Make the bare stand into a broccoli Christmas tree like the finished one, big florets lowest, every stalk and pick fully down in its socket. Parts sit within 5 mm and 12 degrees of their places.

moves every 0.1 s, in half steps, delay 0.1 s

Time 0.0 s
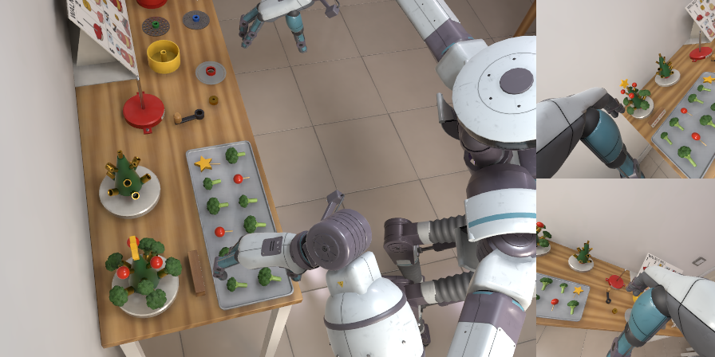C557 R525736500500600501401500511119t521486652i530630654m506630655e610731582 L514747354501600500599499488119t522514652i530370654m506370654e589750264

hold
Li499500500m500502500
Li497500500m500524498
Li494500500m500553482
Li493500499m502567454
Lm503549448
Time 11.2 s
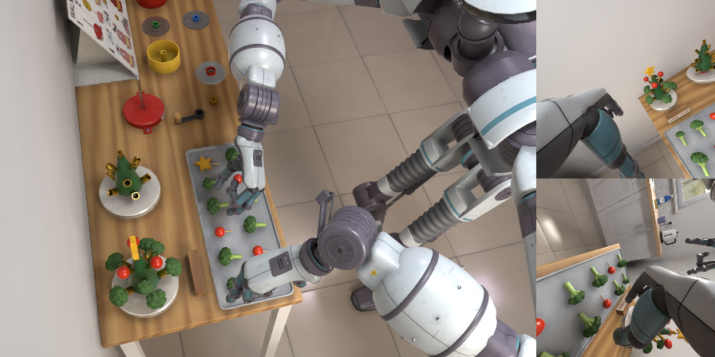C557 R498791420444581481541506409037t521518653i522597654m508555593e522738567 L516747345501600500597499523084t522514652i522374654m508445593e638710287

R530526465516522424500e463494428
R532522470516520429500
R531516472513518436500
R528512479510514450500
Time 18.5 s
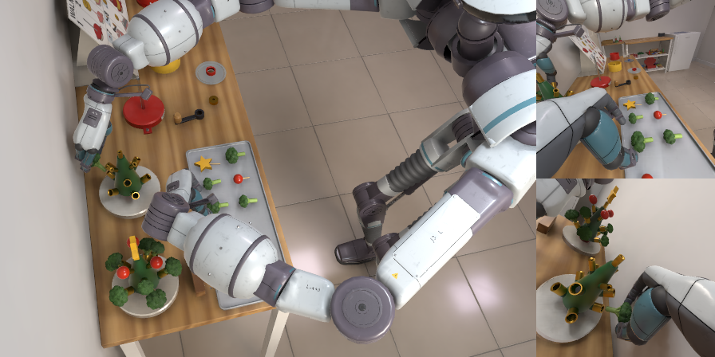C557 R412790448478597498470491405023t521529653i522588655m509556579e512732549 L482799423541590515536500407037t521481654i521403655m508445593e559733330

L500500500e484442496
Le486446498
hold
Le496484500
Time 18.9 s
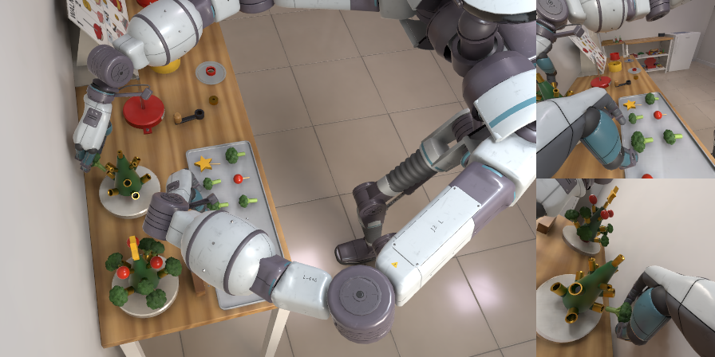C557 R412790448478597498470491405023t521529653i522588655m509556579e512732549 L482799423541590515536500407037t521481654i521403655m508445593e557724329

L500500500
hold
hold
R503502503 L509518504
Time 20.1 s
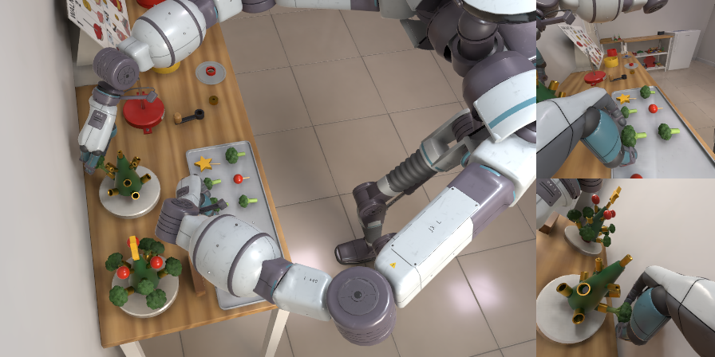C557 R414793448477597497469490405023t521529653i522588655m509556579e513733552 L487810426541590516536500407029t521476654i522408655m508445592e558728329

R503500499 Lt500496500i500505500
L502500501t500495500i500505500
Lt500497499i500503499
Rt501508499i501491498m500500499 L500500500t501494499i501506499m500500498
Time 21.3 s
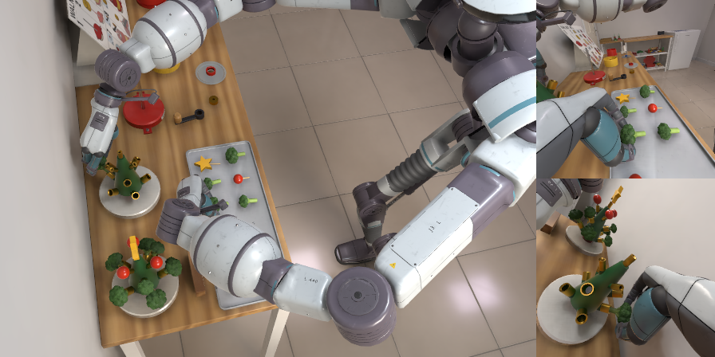C557 R415793447477597497469490405024t522528653i522587654m509556578e513733552 L488810426541590516536500407022t521472653i522413654m509446584e558728329

R508510497t500502500i500498500
R506506496t500499500i500501500 Lm500499497
hold
Rt500499500i500501500
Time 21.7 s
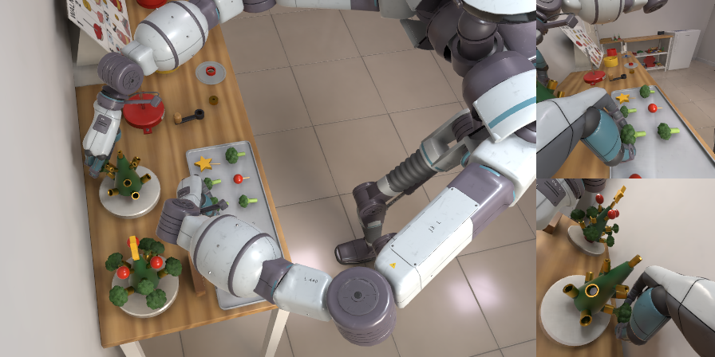C557 R416795447477597497469490405025t522527653i522588655m509556578e513734552 L488810426541590516536500407022t521472653i522413655m509446580e558728329

hold
Rt501497500i500503500
R500494500t500493500i499507500m500499504
R499486502m500498508
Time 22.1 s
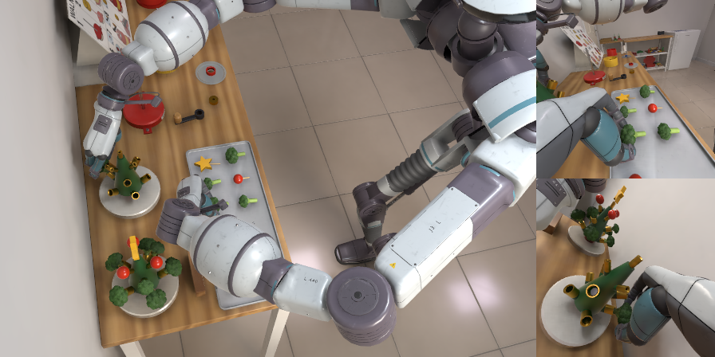C557 R417795447477597497469490405028t521525653i522590655m509556578e513734552 L488810426541590516536500407023t521472653i522413655m509445580e558728329

R499474502t500496500m500499510
R500468500t500499500i500501500m500499509
R501460498m500500506
R502454496i500501500m500500504
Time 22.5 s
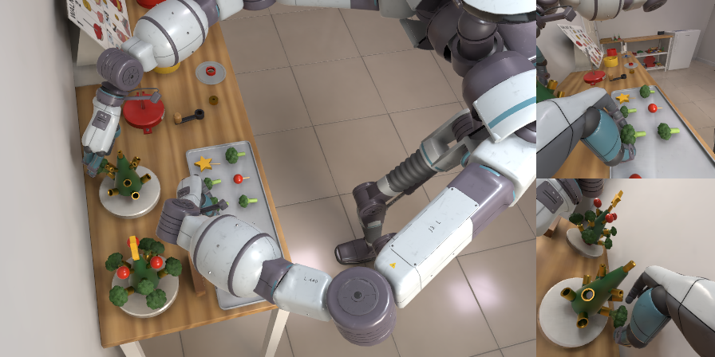C557 R416790447477597497469490405036t521519653i521596655m509554589e513732553 L488810426541590516536500407023t521472653i522413655m509445580e558728329

R504446491501498498500 L499494497502492501500
R512442486500494496500e492470499 L495486496501484503500
R525438480500488494500 L489476491500474506500
R539436479499482491500 L480470490499466508500
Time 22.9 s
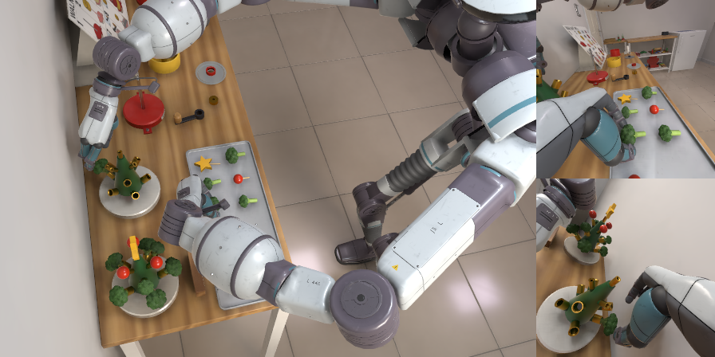C557 R418780445478598497471490405036t521519653i521597655m509554592e512727553 L487809426539590518541500409023t521472653i522413655m509445580e559727327

R559446483499478487500 L469462485496458509500e524450462
R574456488501474483500 L460460486495452511500e517432468
R588472495501472481500 L452456486495448513500e510416476
R596486503501470481500 L452462486495448513500e498406488
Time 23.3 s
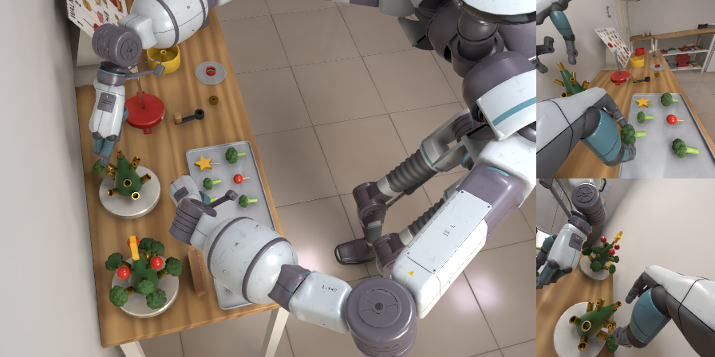C557 R430769441487599494485492401036t521519653i521597655m509554592e511723554 L480802423527593525565501424023t521472653i522413655m509445580e564717320

R593502510502474484500 L456468491494454510500
R581508514504478486500 L463474495494460508500
R572512515504480486500e511504520 L466476494493466506500e481424520
R576518516504478484500e511504520 L466480494493466506500e490466513
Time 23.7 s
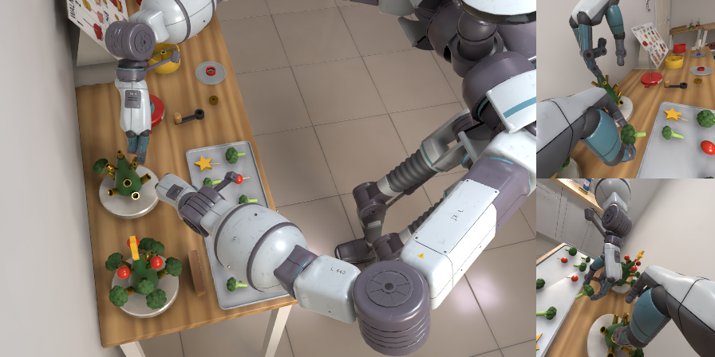C557 R449767443498600495502495400036t521519653i521597655m509554592e514724559 L471795421512595528587504450023t521472653i522413655m509445580e562698320

R579526519504478484500e514510523 L463482495493462506500e498512504
R583532525504478484500e518516525 L457484493491460507500e502546496
R588544532506476485500e521520528 L450482490489454506500
R595554542507472483500e522522531 L446484490489448506500
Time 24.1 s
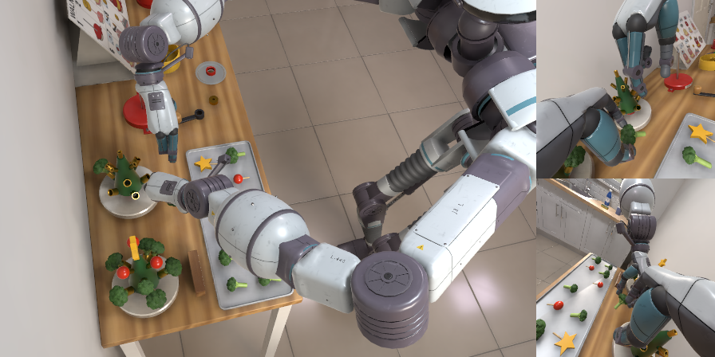C557 R468772448509600498519497402036t521519653i521597655m509554592e518727566 L461791419500597524597505477023t521472653i522413655m509445580e560700322

R599568549509470484500e525526530 L442486493487444505500
R593574553509472484500e525526528 L444492494487444505500
R580574548508476486500e522526520 L452494495487450505500
R565574542508478486500e518526514 L465506496488458502500
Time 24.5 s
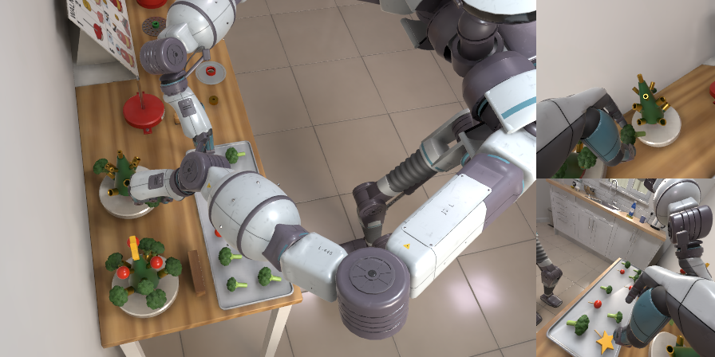C557 R485784457517598506536499407036t521519653i521597655m509554592e522730571 L451788418491598516599508510023t521472653i522413655m509445580e555703328

R550562531506486492500 L477508499491468501500
R537548520504494495500 L484508502491476501500
R523528512 L493508501494484500500
R511512505
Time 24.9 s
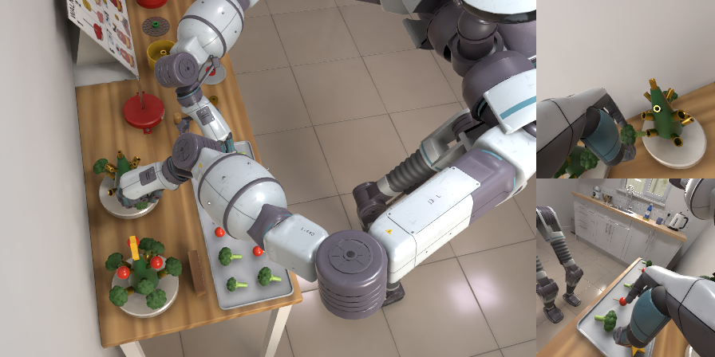C557 R496796464521597511546500411036t521519653i521597655m509554592e525735574 L445790417487599507594510533023t521472653i522413655m509445580e548705336

hold
hold
hold
hold
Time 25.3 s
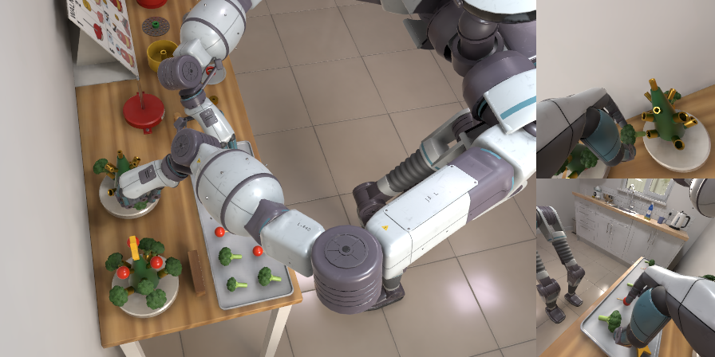C557 R498798465522597512546500411036t521519653i521597655m509554592e526736575 L444790417487599505593510536023t521472653i522413655m509445580e547705337

hold
hold
R504518502500498500500 L502502505
R509534504500496500500 L503504508
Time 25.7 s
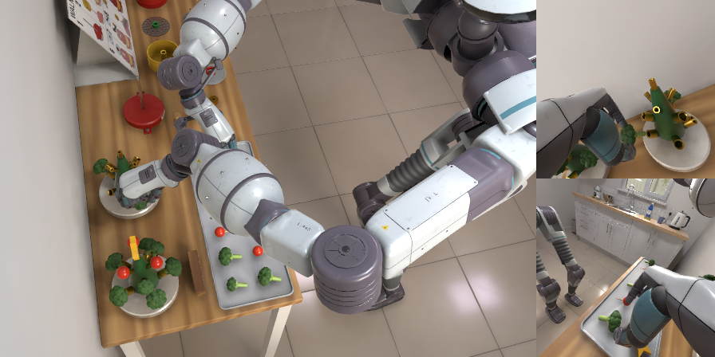C557 R498799465522597512546500411036t521519653i521597655m509554592e526736574 L445790417487599505593510536023t521472653i522413655m509445580e547705338

R510544506500496500500 L501508509
R508538506500496500500t500502500i500498500 L497506507
R507532503t500505500i501495500 L497508507
R506524502t500505500e502504501 L496508509
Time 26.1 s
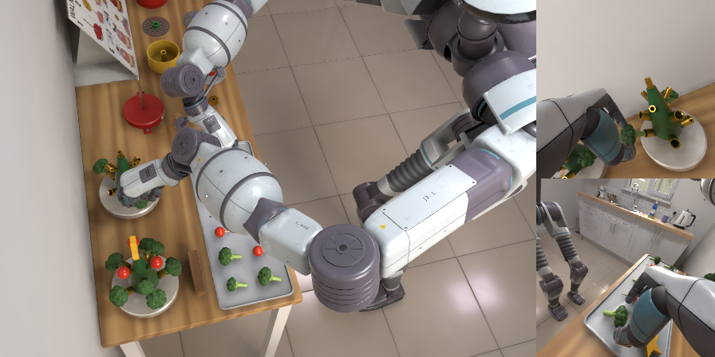C557 R500806466522597513549500413035t521520653i521596655m509554592e527739574 L444791419487599505593510536023t521472653i522413655m509445580e546706338

R504518502t500505500i501495500e501500503 L494510508
R502510501t500504500i500495500 L494508508
Rt500504500i500495500 L498506506
Rt500504500i500495500 L499502502
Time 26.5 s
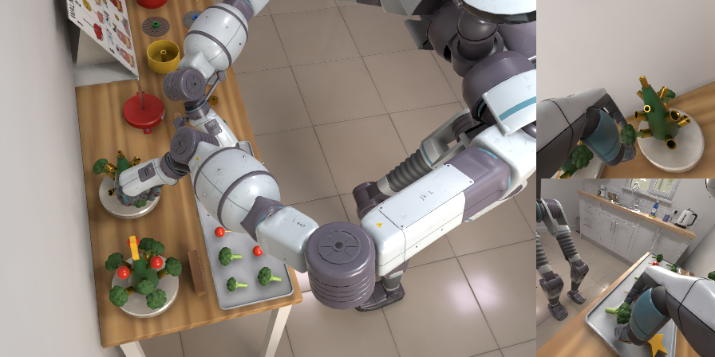C557 R500809466522597513549500413026t521526654i522590655m509554592e528740574 L443793421487599505593510536023t521472653i522413655m509445580e545708341

Rt500501500i500498500
Rt500504499i500495499m500500499
Rt500508498i501492498m500499496
Rt500509498i501491498
Rt500510498i501491498m500500496
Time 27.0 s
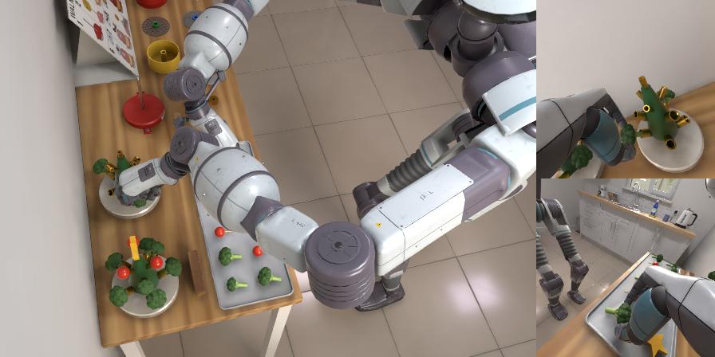C557 R500809466522597513549500413024t521527653i522588655m509554591e528740574 L443793420487599505593510536023t521472653i522413655m509445580e545708341

Rm500500496
Ri501491499m500500496
Rt501509499m500500496
L499500502
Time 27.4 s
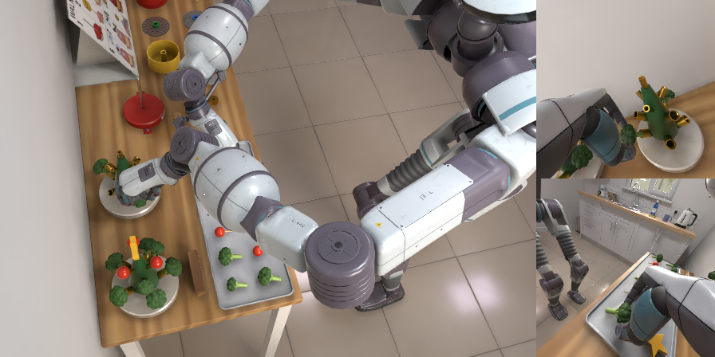C557 R500809466522597513549500413023t521528653i522587654m509553586e528740574 L443793420487599505593510536023t521472653i522413655m509445580e545708341

R497496501497506501500m500500496 L498504506
R495492502497516503500 L496510509t501493499i501507499m500499499
R486486503497524503500 L496510509t500498500i500502500m500500499
R478482502497532503500m500501498 L497506507t500501500i500499500m500501500
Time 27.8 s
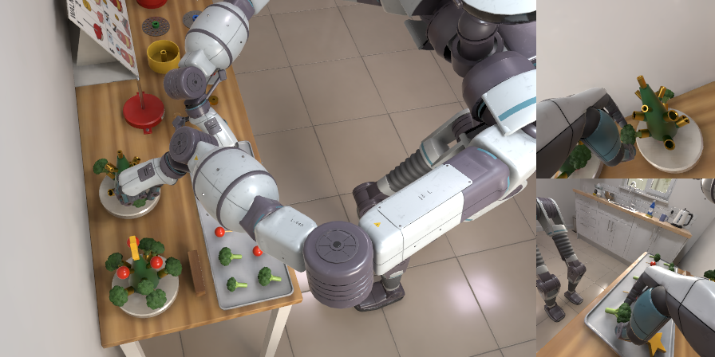C557 R500809466521597510544500410023t521528653i522587655m509553581e529739576 L443794421487599505593510536023t521472653i522413655m509445579e544708341

R465478501496540505500 Lm500501501
R454478501497546507500 Lt500501500i500499500
R446476499496550509500m500502499e519478534
R440476499495554511500e517476531 L500498500t501503500i500497500
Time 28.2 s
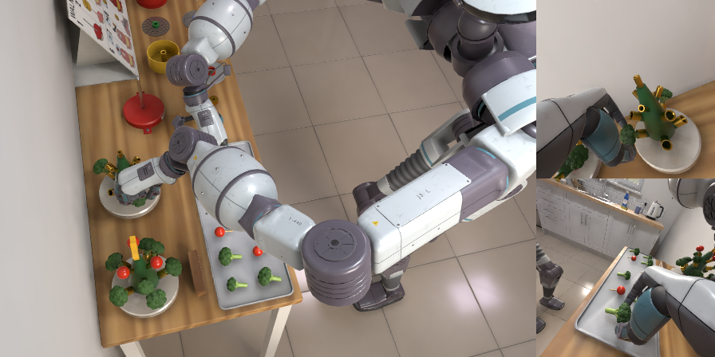C557 R493805466520598503519499402023t521528653i522587655m509554579e533737582 L443795422487599505593510536025t521474654i522411655m509445580e544709342

R435478499495554511500e515480526 L501494498500506500500t500507499i499493499m500500504
R434480498497554512500e511482520 L503486493500512500500t500508499i499492499m500500507
R432482496500554511500 L509482484500520500500t500504500i499495500m500501509
R432482496500556511500 L512476477503528499500m500500507e529474456
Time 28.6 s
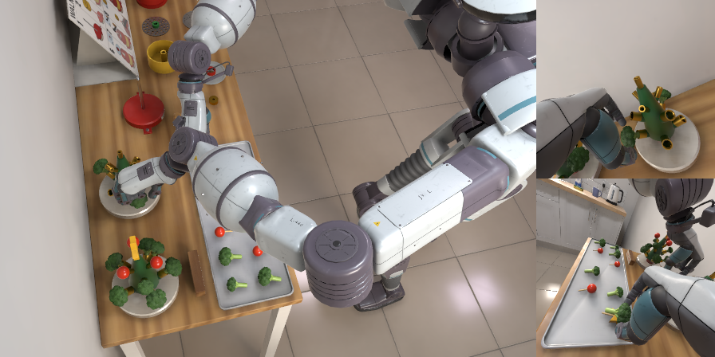C557 R480801465513599495481498402024t521528653i522587655m509556579e535733587 L443794422487599505594510532034t521479653i521405654m509445583e545708341

R432482496502554512500 L520478467503536497500m500500506e538470444
R434482497502554512500 L529480460503542497500t500501500e548470436
R434484497504554512500 L542486457502548496500e556470432
R432482496504554510500 L551490454502554496500m500500501e560464434
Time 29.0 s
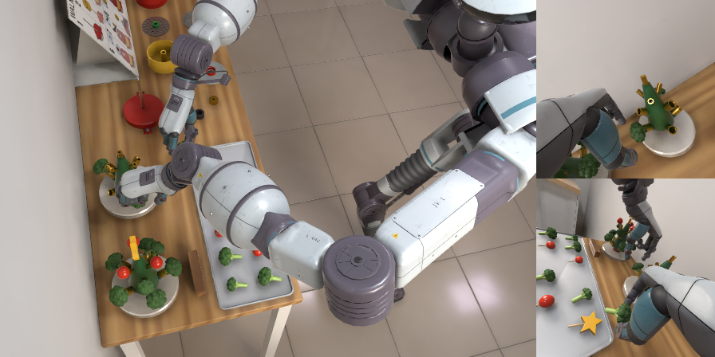C557 R466797465504600493445496417024t521528653i522587655m509556579e534731587 L447790416490599509599509509036t521481653i521403655m509446592e552703330

R435482495506554511500 L562496454502558494500e557460441
R437484496507554509500 L570506457502558494500e550452452
R445484497507550509500 L565506464502552494500e541448465
R451484497507544509500 L557508467502546494500e532462474
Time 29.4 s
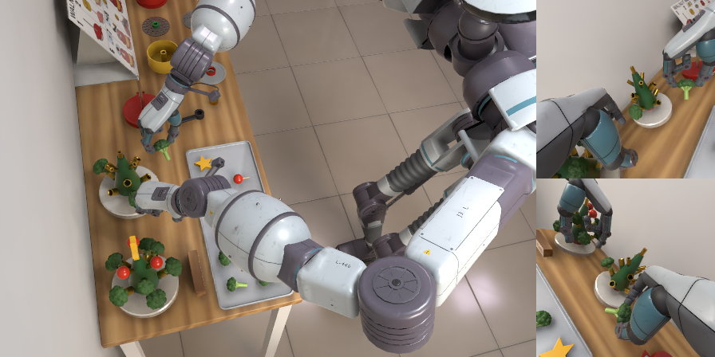C557 R452794464496600496418495443024t521528653i522587655m509556579e530733582 L460789407497599512595506470037t521482653i521403655m509446593e564694318

R458486498508540508500 L555510473502542496500e533494473
R460488497507540505500 L556512475502542496500e545548460
R466490494507538505500 L561516473500544494500e551582456
R468492493508536506500 L562518470500550494500
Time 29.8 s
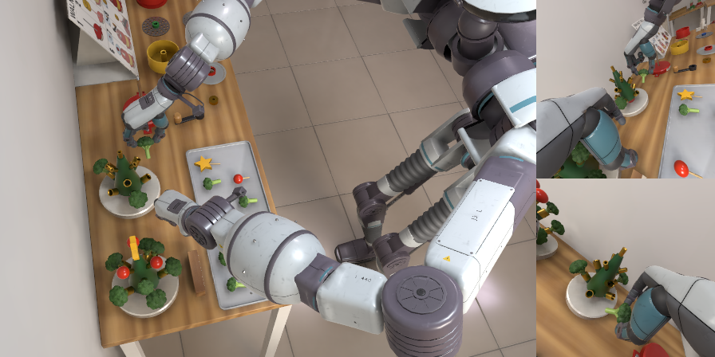C557 R441791464492600502404493473024t521528653i522587655m509556579e524736571 L473791401504599512579505439037t521482653i521403655m509446593e574698310

R473490493508536506500 L567516469500556496500
R481496494507532503500 L566518471500558496500
R488500493506524502500 L561520473498556495500
R493502495506516502500 L547518474498552495500e504526500
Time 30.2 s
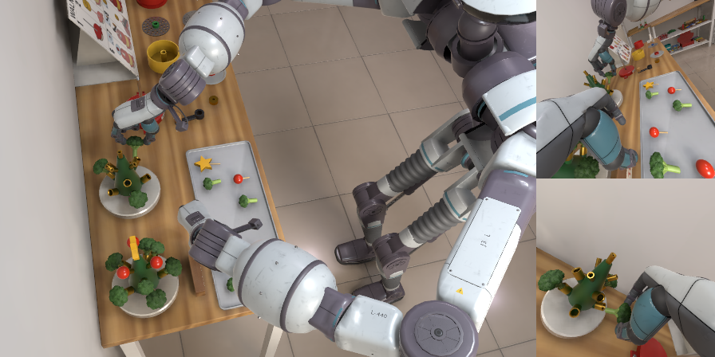C557 R437789463490599508401491494024t521528653i522587655m509556579e520738564 L486794395509599509554503416037t521482653i521403655m509446593e581707306

L536516480498546495500e492516508
L526514485498536495500e487512510
L518514492498528495500e487510510
L509510493499518497500
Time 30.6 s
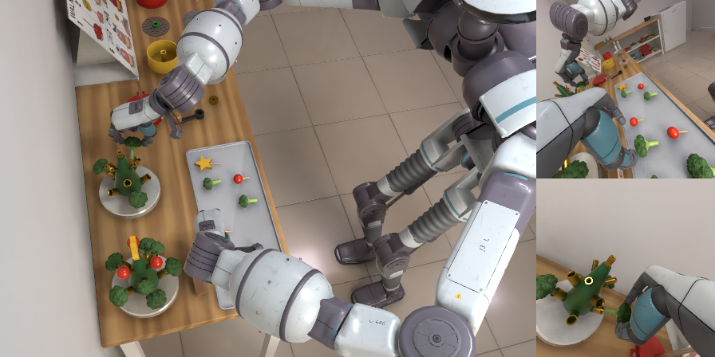C557 R436789462490599511401490501024t521528653i522587655m509556579e519738560 L494797391513599504524501403037t521482653i521403655m509446593e581711306

L503502497
hold
hold
hold
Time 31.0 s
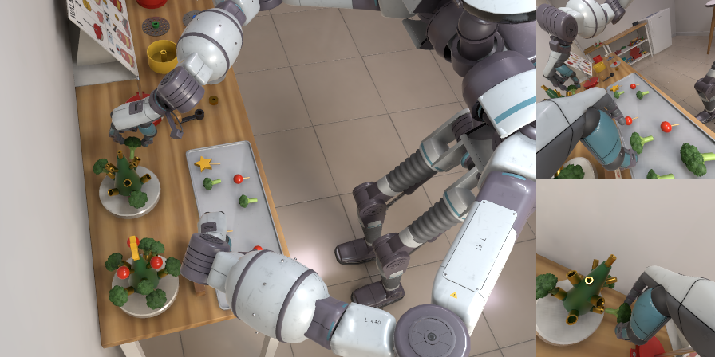C557 R436789462490599511401490501024t521528653i522587655m509556579e519738560 L495798390514599503517501401037t521482653i521403655m509446593e580713307

R500502500 L500504500
R501504498498500499500 L502518501498500499500
R502506496497498497500 L506534500498502499500
R500506496 L508542501
R498506495500500500500 L506540500500502500500t500498500i500503500
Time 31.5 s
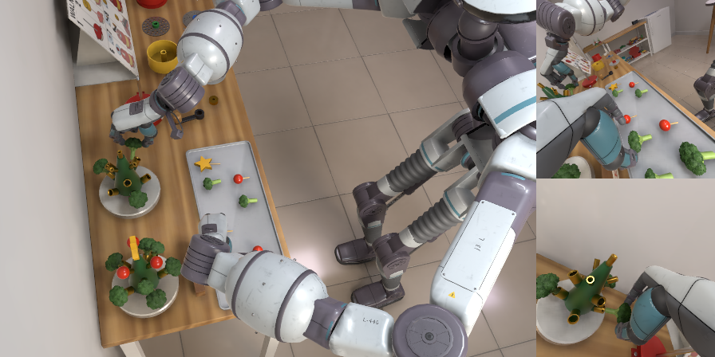C557 R436790462491599510400491500024t521528653i522587655m509556579e519739560 L496802390515599502516500401037t521482653i521403655m509446593e579714307

R499508491 L504534502t501495500i501506500e496510505
R500510489 L504526502i501506500
R498508490 L502516501t500495500i501506500
R499508493 L503510499t500496500i501506500
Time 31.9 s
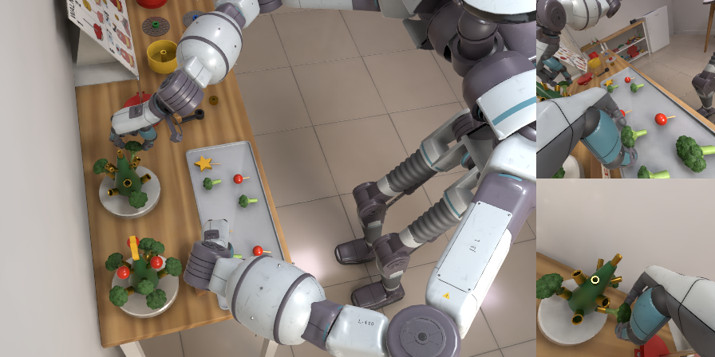C557 R436792460491599510400491500024t522528653i522587655m509556579e518740559 L497809390515599502515500401031t521478653i522408655m509446593e579717308

R500506496 Lt500496500i501506500
R500502496 L500500500t500496500i500501500
R499500497 Lt500498499i500504499
Lt500494499i500507498m500500497
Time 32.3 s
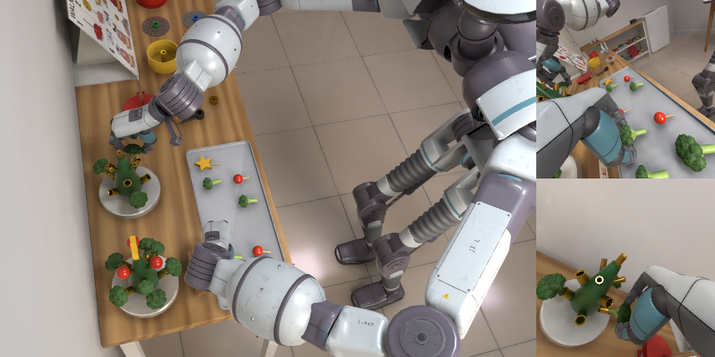C557 R436793459491599510400491500024t522528653i522587655m509556579e518740557 L497810390515599502515500401026t521475653i523411655m509446593e579718308

Lt501492499i501511498m500501496
Lt501491499
Lt500490499m500500496
Lm500500496
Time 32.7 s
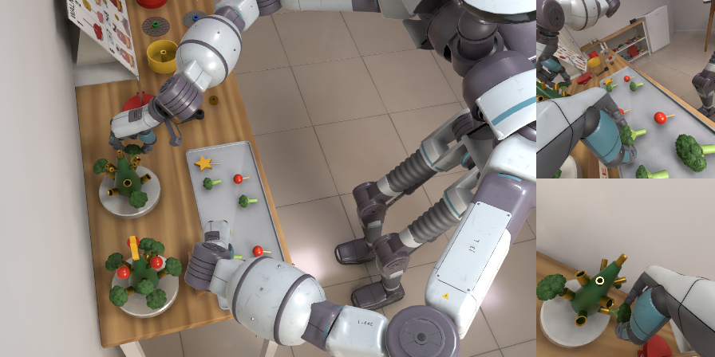C557 R436793459491599510400491500024t522528653i522587655m509556579e518741557 L497810390515599502515500401024t522475653i522414655m509447589e579718308

Lm500500496
Lm500500496
hold
R500504496 Lt501491498m500500496
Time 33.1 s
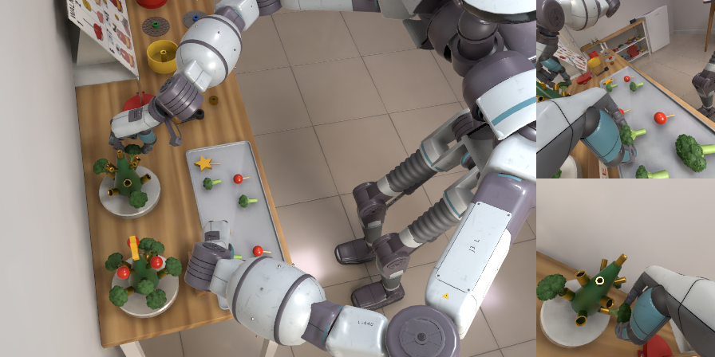C557 R436793459491599510400491500024t522528653i522587655m509556579e518741557 L497810390515599502515500401024t521474653i522414655m509446584e579718308

R500510489t501507499i501493499
R500510489t500502500i500498500 Lm500499497
R499506493t500499500i500501500
hold
